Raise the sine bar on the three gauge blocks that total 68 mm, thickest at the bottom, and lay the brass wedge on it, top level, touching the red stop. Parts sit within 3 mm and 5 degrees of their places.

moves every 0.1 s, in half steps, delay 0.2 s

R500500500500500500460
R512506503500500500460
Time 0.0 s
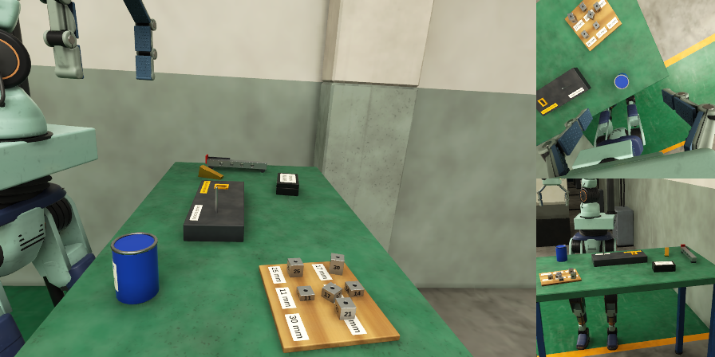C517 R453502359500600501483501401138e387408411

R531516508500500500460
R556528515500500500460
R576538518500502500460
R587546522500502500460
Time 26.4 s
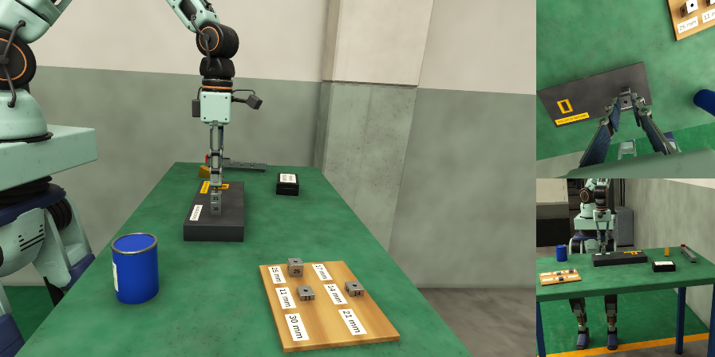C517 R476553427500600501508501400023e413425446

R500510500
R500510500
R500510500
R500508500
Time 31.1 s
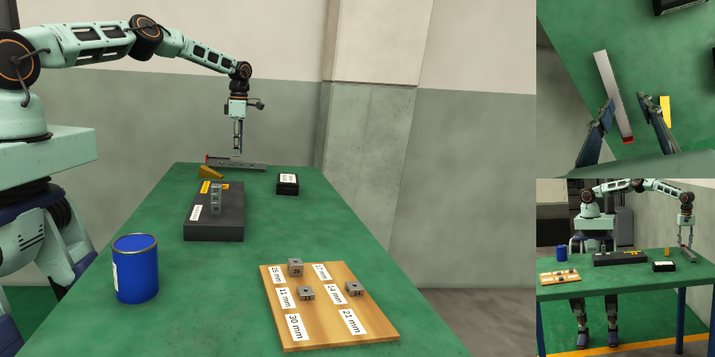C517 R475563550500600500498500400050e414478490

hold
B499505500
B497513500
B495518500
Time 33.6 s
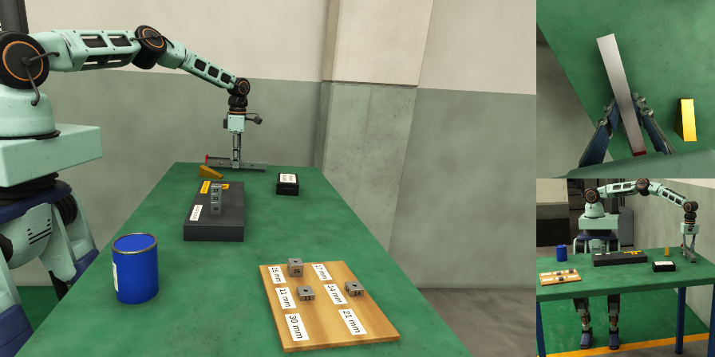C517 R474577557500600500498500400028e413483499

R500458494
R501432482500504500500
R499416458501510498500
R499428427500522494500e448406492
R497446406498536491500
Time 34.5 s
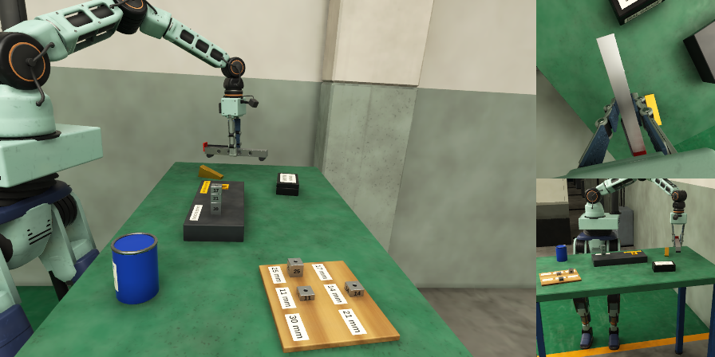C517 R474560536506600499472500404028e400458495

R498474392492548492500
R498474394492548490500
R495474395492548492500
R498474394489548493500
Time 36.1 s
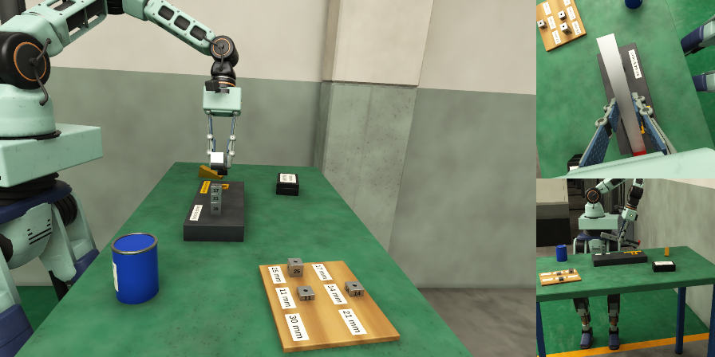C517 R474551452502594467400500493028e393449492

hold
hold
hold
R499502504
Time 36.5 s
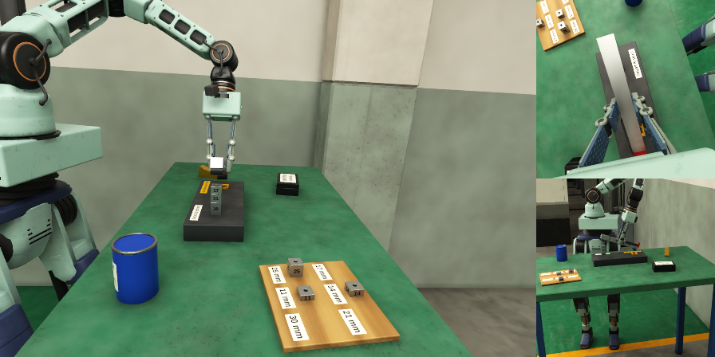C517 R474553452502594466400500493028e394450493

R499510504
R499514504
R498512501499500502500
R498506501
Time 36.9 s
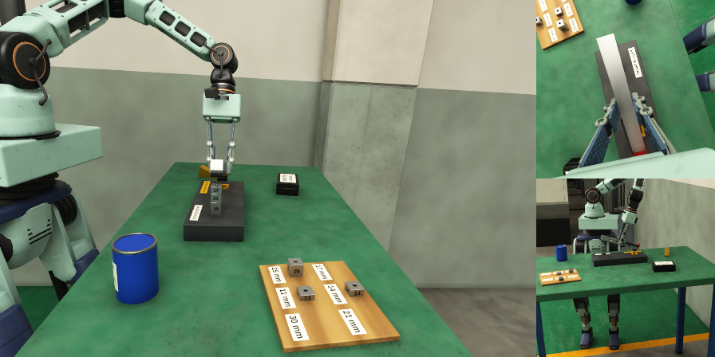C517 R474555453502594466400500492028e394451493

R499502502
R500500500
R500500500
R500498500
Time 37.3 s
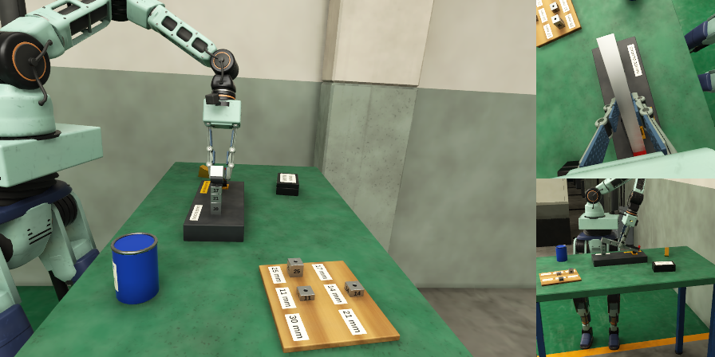C517 R473558453501594466400499492028e396453494

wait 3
R499496502
R499498502
R499500502
R499494502
hold
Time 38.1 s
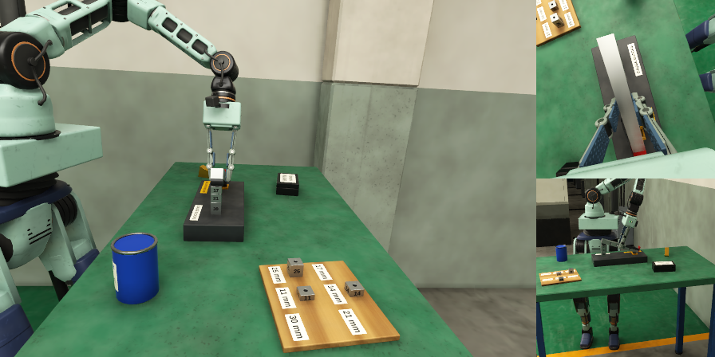C517 R474559453502594466400499492028e396453494

hold
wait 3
R500492500501500498512
R500498500
R498498499500500500500
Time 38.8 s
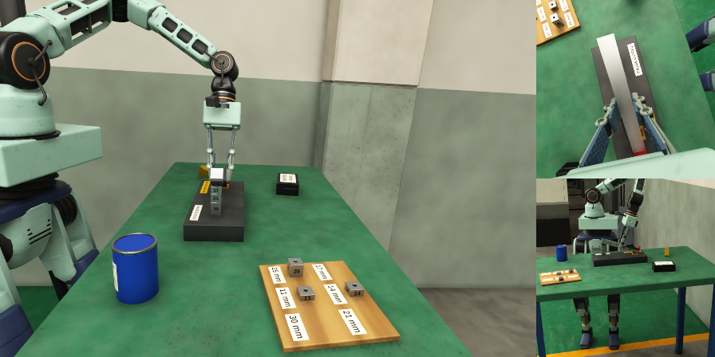C517 R474559453502594466400499492028e396453494

R498498499499500502511
R500478500
R499458504
R493446525502494501500
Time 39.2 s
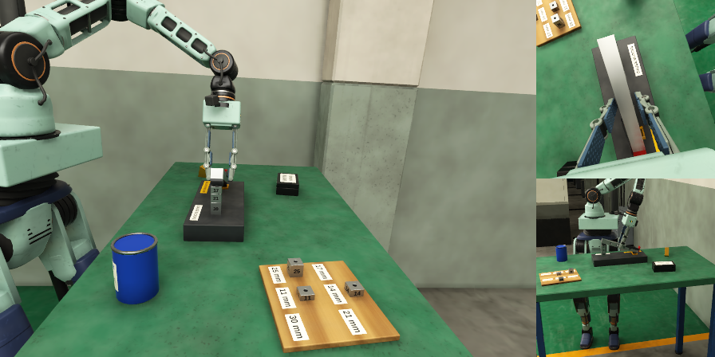C517 R474559453502594466400499492046e396453494

R486448550504486501500
R484470568506476502500
R483494572508468502500
R484508574510464503500
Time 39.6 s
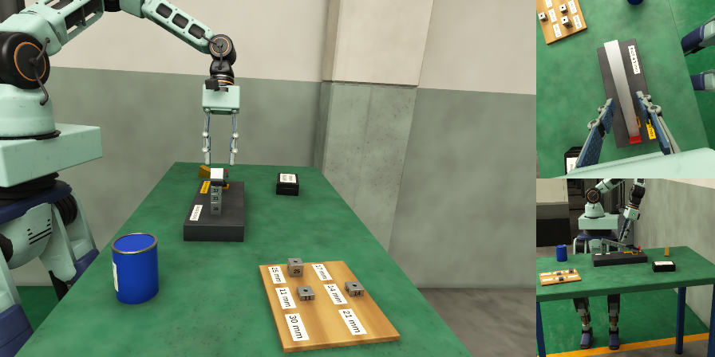C517 R472548459503595468401499487048e390447491

R483512572510464503500e475484493
R483514570510466503500e481488493
R483516572511464505500e488486491
R483516570511464507500
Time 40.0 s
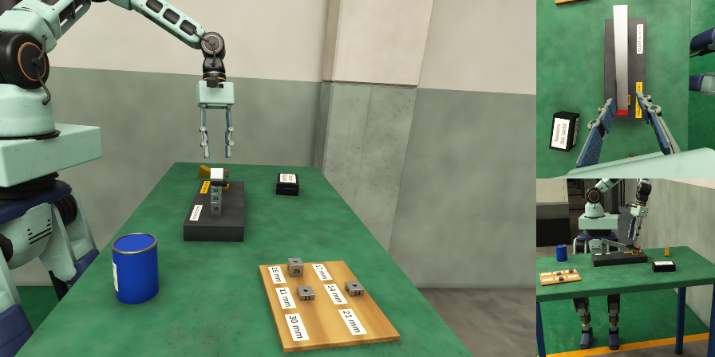C517 R468548474509597476407499462048e383442489

R483514570509464506500
R483514570509464506500
R483514570509464506500
R484514568509466506500
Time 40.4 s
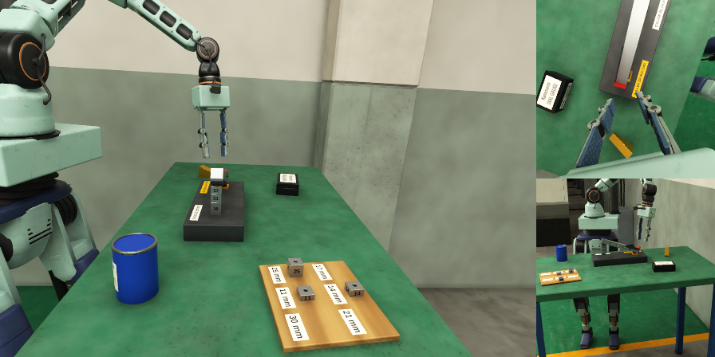C517 R464552490510598485421499438048e381440488

R483514570508466508500
R483516570506464508500
R484518568506464508500e512512508
R481518569506464510500e514516510
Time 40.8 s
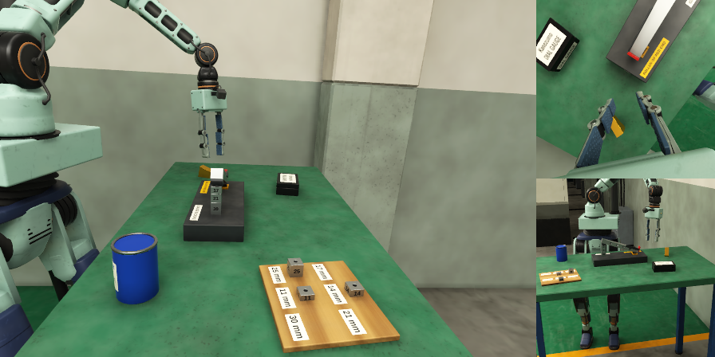C517 R460555505508599493441499420048e383439487

R483520572506466510500e520520512
R483528572506472508500e518526517
R484534566505480505500
R489536541501488502500
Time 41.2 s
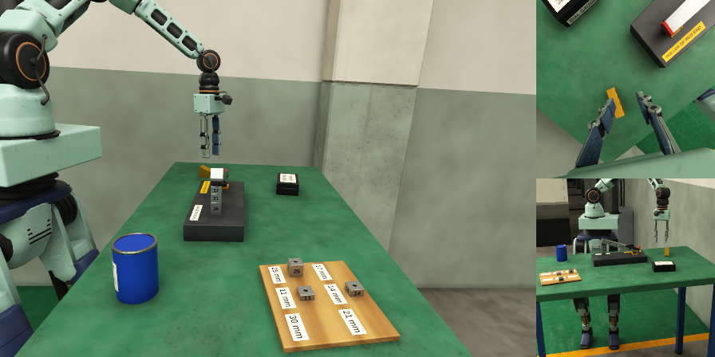C517 R455559520502600498464499407048e386443489

R496530515
R499516502
hold
R500500500
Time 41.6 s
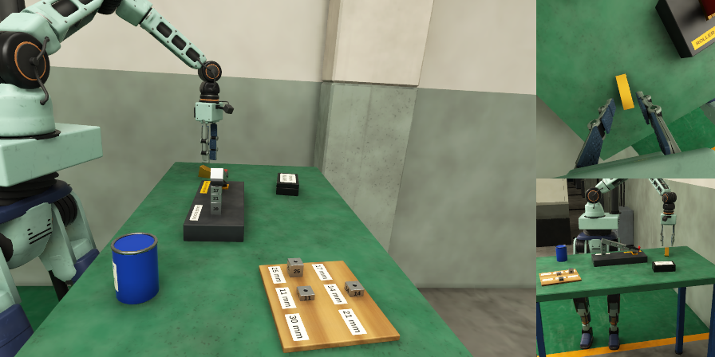C517 R453566530500600499474499403048e388449493

hold
R500502500
R501516498
R499532498
R499540498
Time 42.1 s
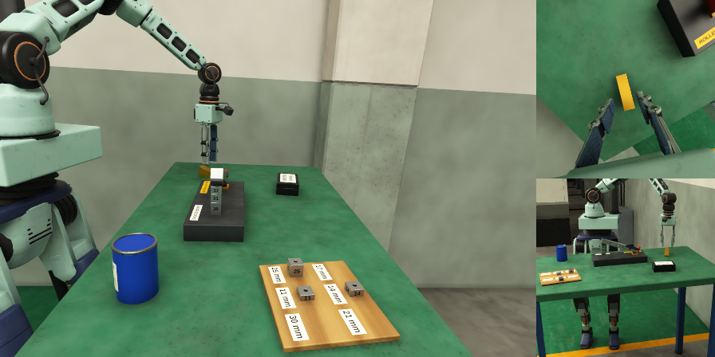C517 R453567530500600500474500403048e389449493

R498538499502500501500
R498528499
R500516500500502500470
R500508500
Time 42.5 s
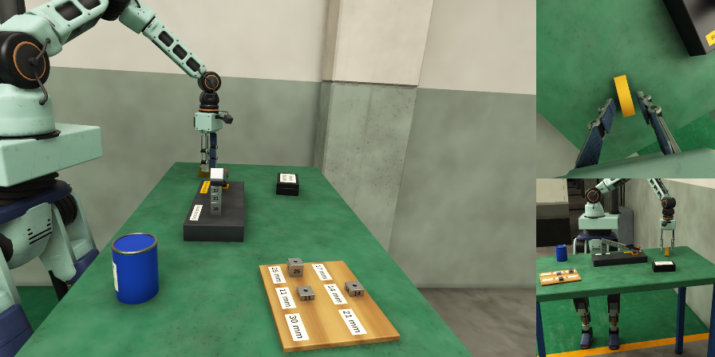C517 R452575529500600500474500404048e391453495

R500504500
R500502500
hold
hold
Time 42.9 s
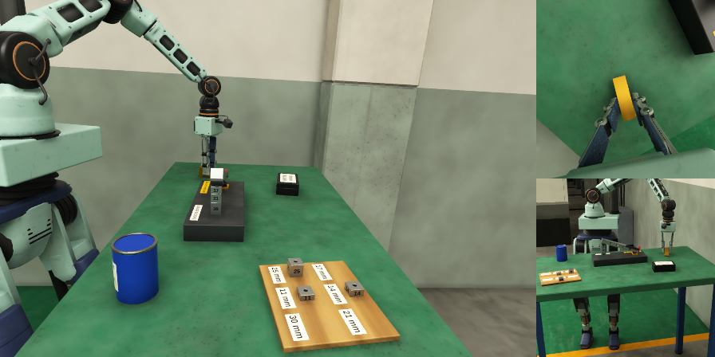C517 R452577529500600500473500404026e391454496

R500480500
R501456498
R506430487499512496500e475466485
R510418470498526493500e463460482
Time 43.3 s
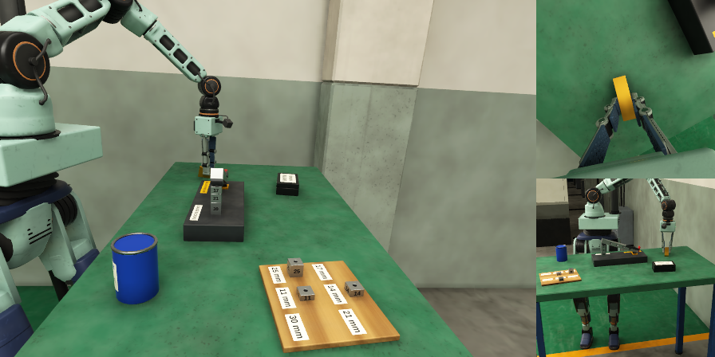C517 R452576529499600500473500404026e391453495

R516426450496538491490
R522442433493548488500
R525460424491554487500
R526470420489556487500
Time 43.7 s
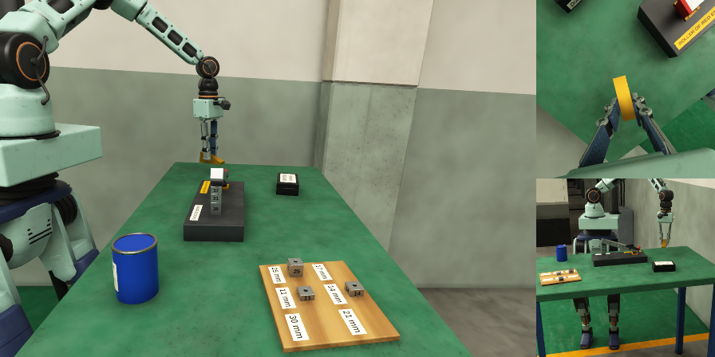C517 R455561523504600498457500410026e385445491

R526476418489554489500
R526476418488552491500
R527476416486552492500e497524518
R527478416486552492500
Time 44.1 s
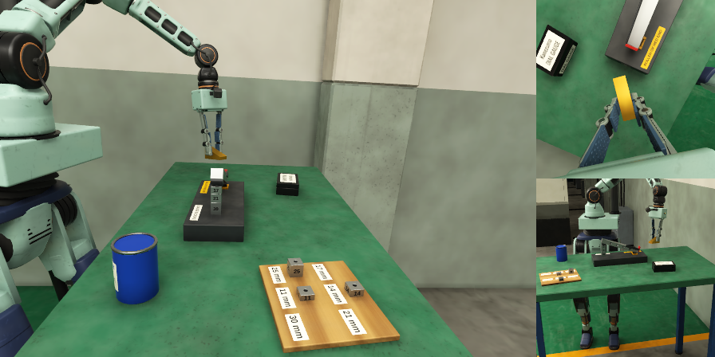C517 R460554506510599488424500435026e380443491

R524480418485552494500
R525480416485552496500
R525488422488542497500
R521498431490528497500
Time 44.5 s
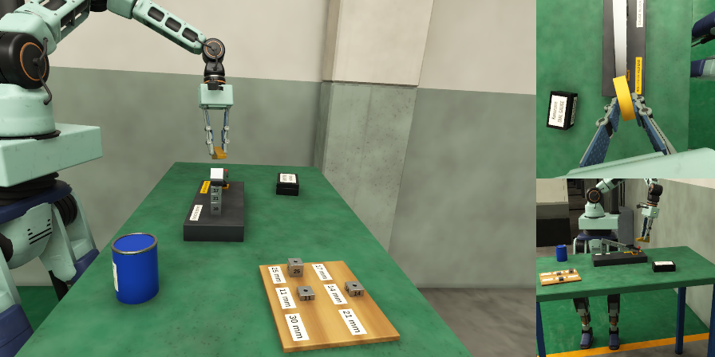C517 R467550488508596474405500470026e381448494

R513508454494514498500
R505516481
R501512498
R500504500
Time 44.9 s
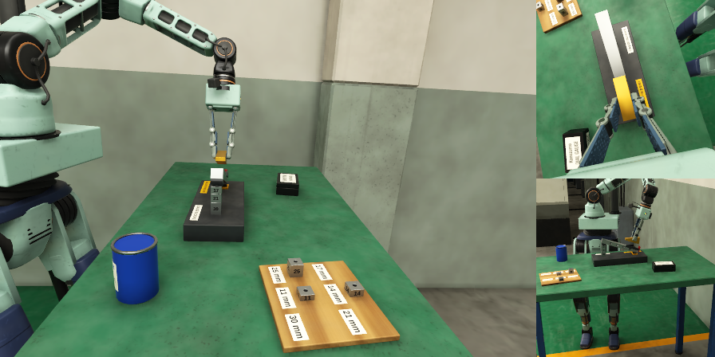C517 R471550473502594466400500493026e388452495

hold
hold
hold
R499508504
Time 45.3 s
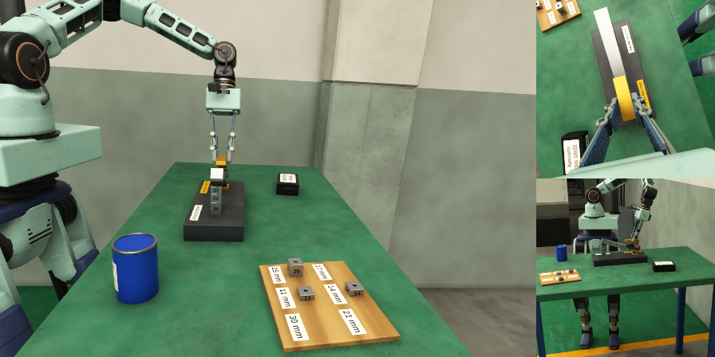C517 R472552473503594466400500492026e388453496

R500518506501500502500
R500522506
R501516504500500500500
R499510504e498514508
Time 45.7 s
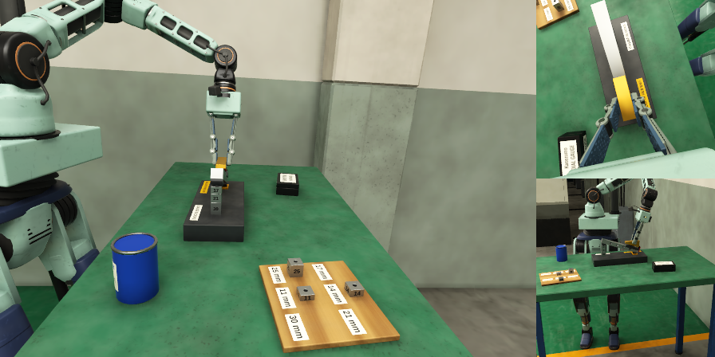C517 R472555474501594467400499492026e389454496

R498506506
hold
hold
R499502504502500501512
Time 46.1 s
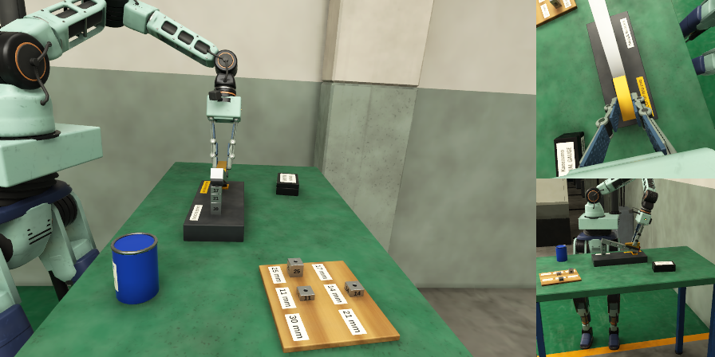C517 R472557474502594466400499492026e390456497

hold
R499500504
R499496502500500500527
R498480506
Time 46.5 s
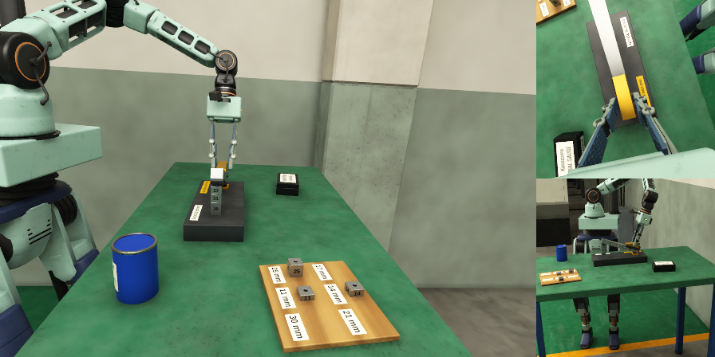C517 R472557475501594467400499492037e390456497

R499462512
R500438516
R500422515
R501416511
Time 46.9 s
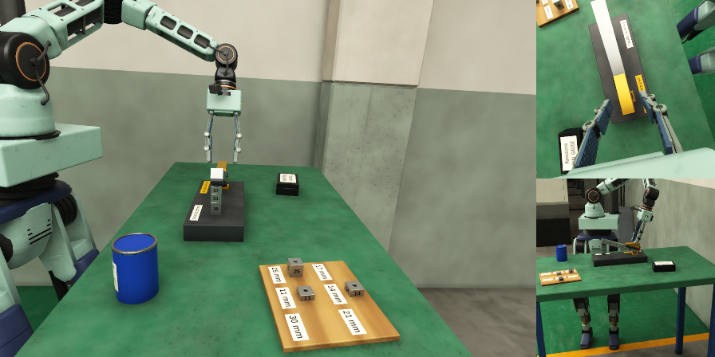C517 R471551477502594467400499492061e389455497

R501422504
R499440502
R500460500e493492496
R500482500e496500501
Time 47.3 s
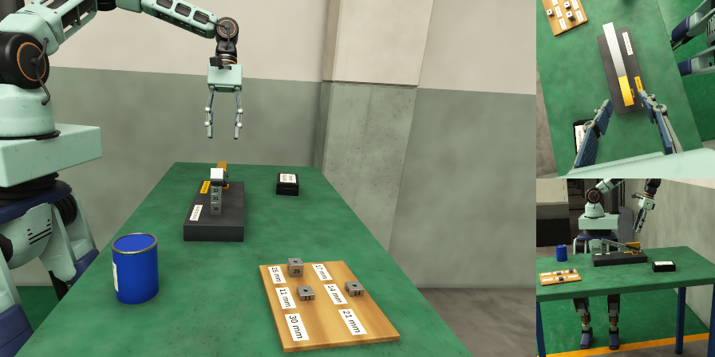C517 R471534478502594467400499492061e386447493

hold
R500500500
hold
hold
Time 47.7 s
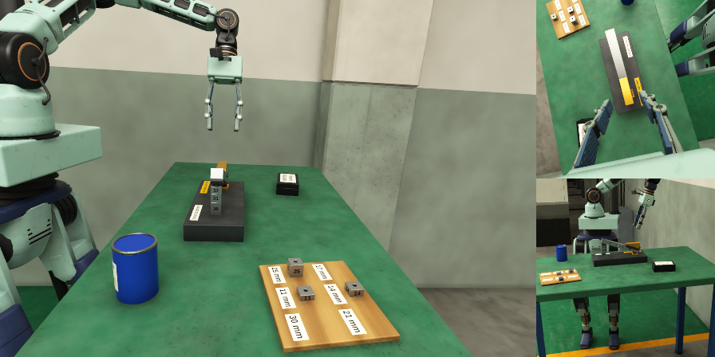C517 R471530478502594467400499492061e385446492

hold
hold
hold
hold
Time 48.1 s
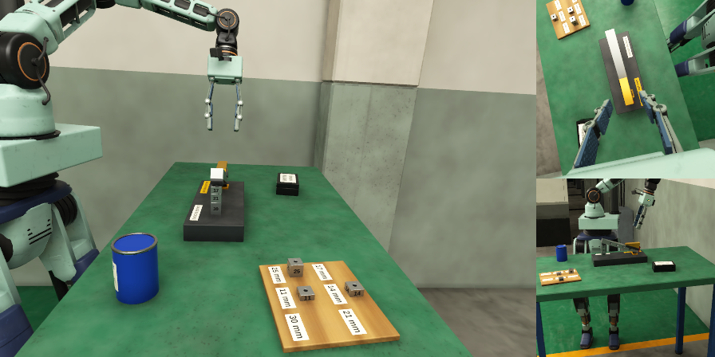C517 R471530478502594467400499492061e385446492

hold
hold
hold
hold
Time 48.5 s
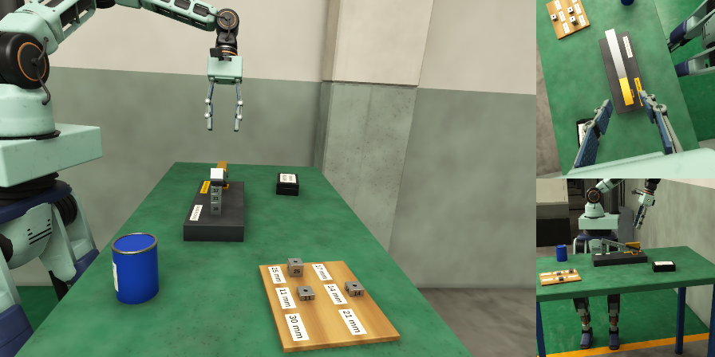C517 R471530478502594467400499492061e385446492

done
